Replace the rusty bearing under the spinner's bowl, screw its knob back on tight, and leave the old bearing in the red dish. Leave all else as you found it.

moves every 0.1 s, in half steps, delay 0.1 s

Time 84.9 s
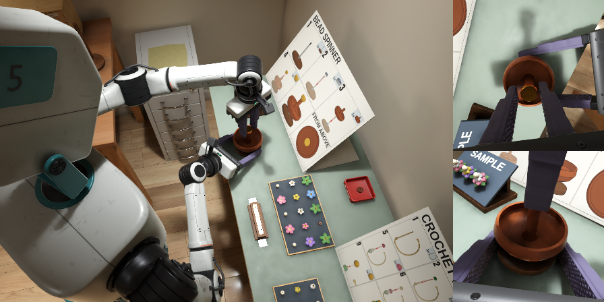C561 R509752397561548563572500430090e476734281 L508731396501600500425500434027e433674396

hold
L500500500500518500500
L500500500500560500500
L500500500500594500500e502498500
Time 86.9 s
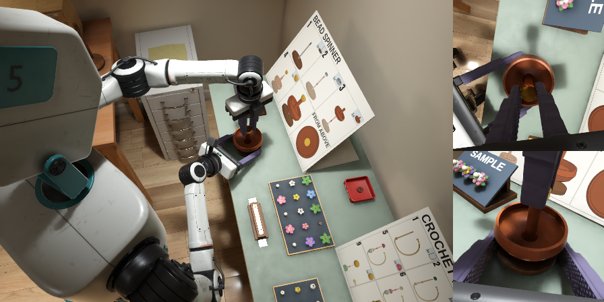C561 R509752397561548563572500430090e476734281 L508731397500600500591500542024e433667398

L502502498500612500500
L502502500500610500500
L500502500500610498500
L500502500500610500500
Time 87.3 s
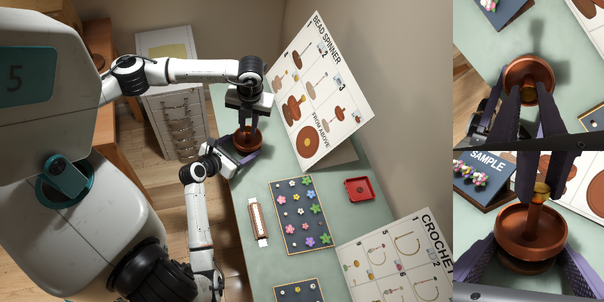C561 R509752397561548563572500430090e476734281 L508731397500600501592500461024e433666398

L500502500500610500500
L500502500500592500500
L500502500500550500500
hold
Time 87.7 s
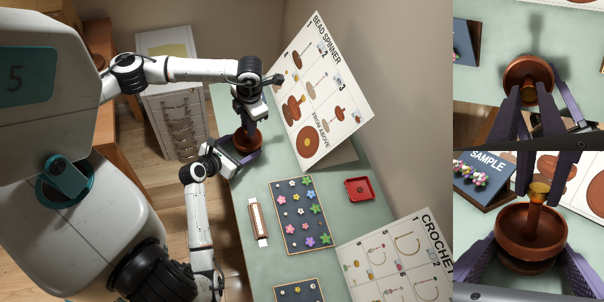C561 R509752397561548563572500430090e476734281 L508731397501600501543500410024e433665399

hold
L500502500500500500510
L500502500500500500509
hold
hold
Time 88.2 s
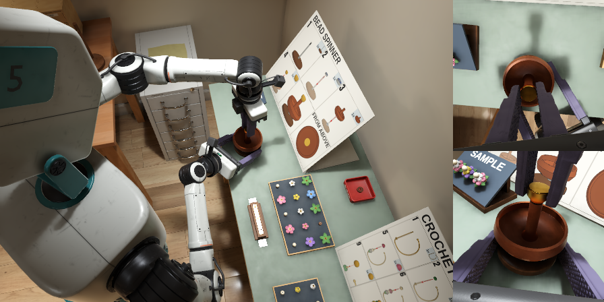C561 R509752397561547563572500430090e476734281 L508731397501600501541500409024e433665399

L502500500500496500500
L500498500500462500500
L500498500500420500500e500508498
L500500502500396500500
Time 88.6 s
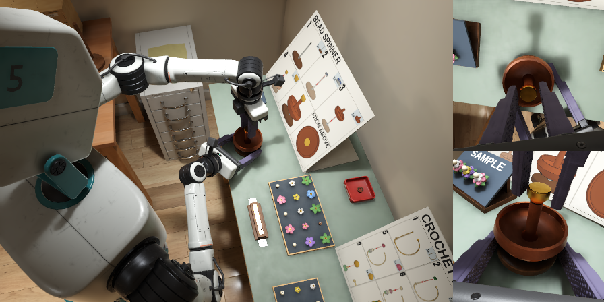C561 R509752397561548563572500430090e476734281 L508731396500600501552500414033e433665399

L500502500500390500500
L500502500500390500500
L500500500500390500500
L500500500500390500500
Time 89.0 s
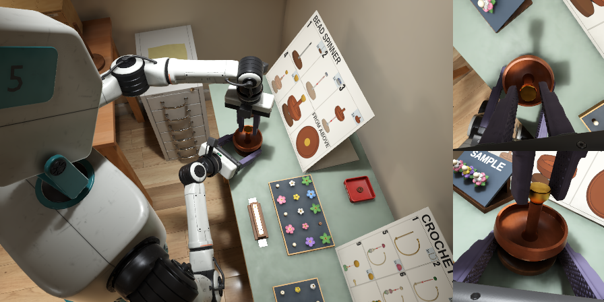C561 R509752397561548563572500430090e476734281 L508731397500600501598500478033e433666398

L500500500500390500500
L500500500500390500500
L500500500500390500500e501512496
L500502500500390500500
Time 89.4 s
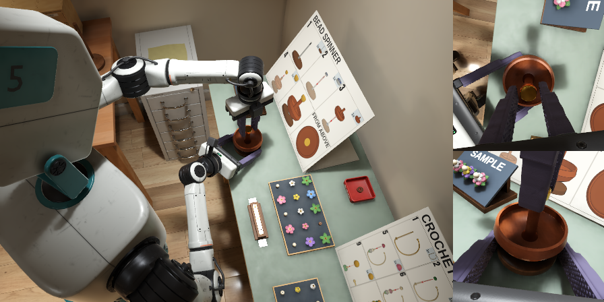C561 R509752397561548563572500430090e476734281 L508731396499600501575500566033e433668397

L500502500500390500500
L500500500500390500500
L502500500500390500500
L502500500500390500500
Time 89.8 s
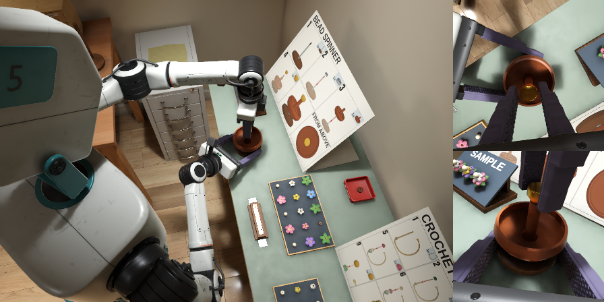C561 R509752397561548563572500430090e476734281 L508731396499600500512500599033e434669397

L500500500500390500500
L500500500500390500500
L500502502502390500500
L500502500502390500500e501514496
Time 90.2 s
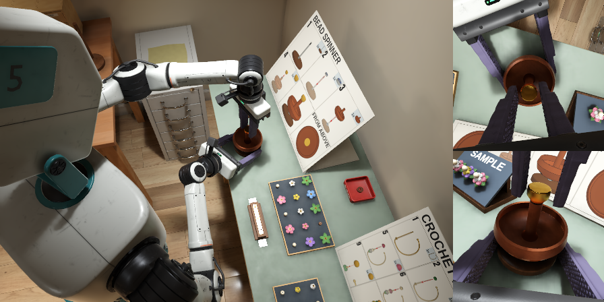C561 R509752397561548563572500430090e476734281 L508731396500600499435501576033e433670397

L500500500500390500500
L500500500500390500500
L500500500500390500500
L500500500500390500500
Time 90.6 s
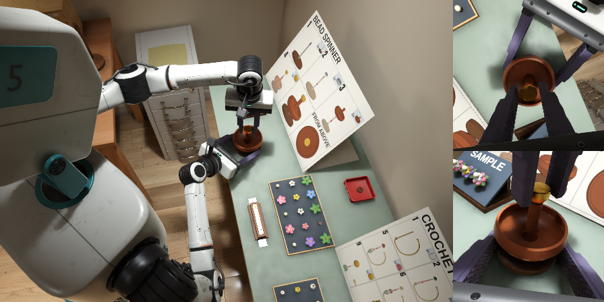C561 R509752397561548563572500430090e476733281 L508731396500600500400500492033e433673396

L500500500500392500500
L500500500500428502500
L500502500500472502500
hold
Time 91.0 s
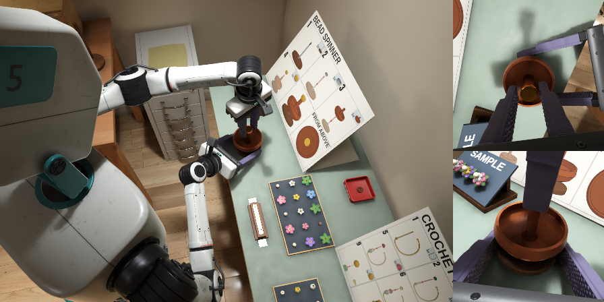C561 R509752397561548563572500430090e476733281 L508731397500600500424500435033e433674395

hold
L500500500500500500467
hold
hold
hold
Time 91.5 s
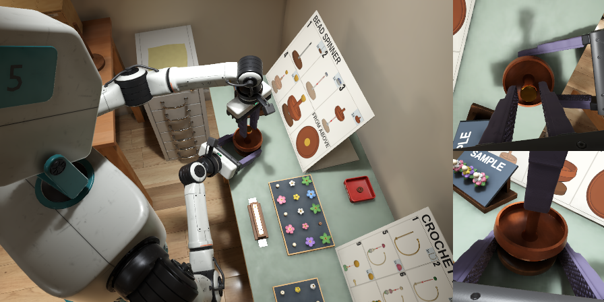C561 R509752397561548563572500430090e476733281 L508731396500600500425500434033e433674395

hold
hold
L500500500500504500500
L500500500500538500500
L500500500500582500500
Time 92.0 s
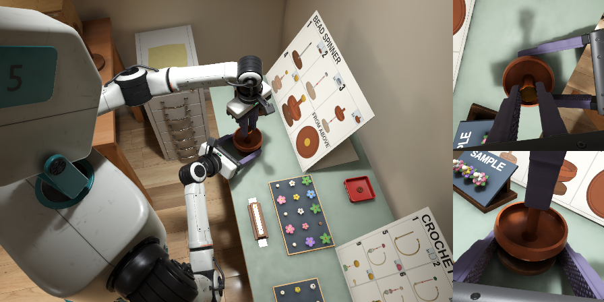C561 R509752397561548563572500430090e476734281 L508731396500600500422500438024e433674396

L500500500500604500500
L500500500498610500500
L502500500498610500500
L502500500500610500500e500498498
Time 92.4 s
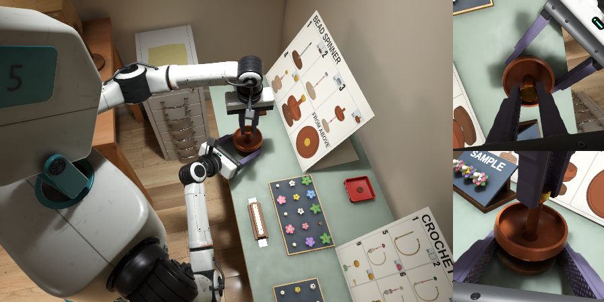C561 R509752397561548563572500430090e476733281 L508731396500600499401500510024e433671396

L502500500500610498500
L502500500500610498500
L502500500500610500500
L502500500500610500500
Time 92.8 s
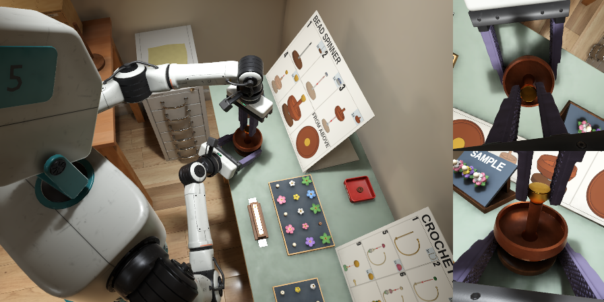C561 R509752397561548563572500430090e476734281 L508731396499600500433500574024e433671396

L502500500498610498500
L502500500498610498500
L502500500500610500500
L502500500500610500500
